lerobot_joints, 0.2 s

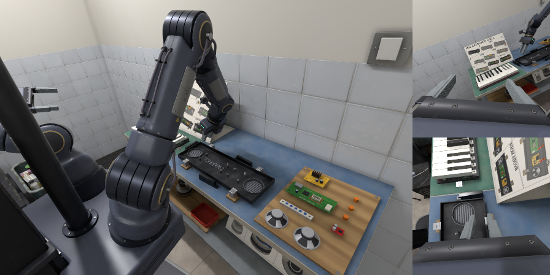R joints -19 43 -20 100 -140 -36 -102, 512 -65 78, 15 48 -86, 96 -28 1, 25. L joints -21 -53 -74 105 17 71 59, 216 487 296, 87 -44 -22, -49 -78 -38, 110. Torso joints 528. Base. Camera -138 -533 546, 70 51 -51, 54 -84 -10
{"right_j1.pos": -19.2, "right_j2.pos": 43.2, "right_j3.pos": -20.2, "right_j4.pos": 99.5, "right_j5.pos": -140.3, "right_j6.pos": -36.1, "right_j7.pos": -102.2, "right_grip.pos": 22, "left_j1.pos": -21.4, "left_j2.pos": -52.8, "left_j3.pos": -74.1, "left_j4.pos": 104.9, "left_j5.pos": 16.8, "left_j6.pos": 71.2, "left_j7.pos": 59.1, "left_grip.pos": 100, "t1.pos": 528.2, "forward.pos": 0.0, "left.pos": 0.0, "turn_left.pos": 0.0}

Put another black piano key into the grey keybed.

{"right_j1.pos": -13.0, "right_j2.pos": 40.4, "right_j3.pos": -22.9, "right_j4.pos": 99.4, "right_j5.pos": -143.3, "right_j6.pos": -41.0, "right_j7.pos": -106.8, "right_grip.pos": 22, "left_j1.pos": -21.4, "left_j2.pos": -52.8, "left_j3.pos": -74.1, "left_j4.pos": 105.0, "left_j5.pos": 16.8, "left_j6.pos": 71.2, "left_j7.pos": 59.1, "left_grip.pos": 100, "t1.pos": 528.2, "forward.pos": 0.0, "left.pos": 0.0, "turn_left.pos": 0.0}
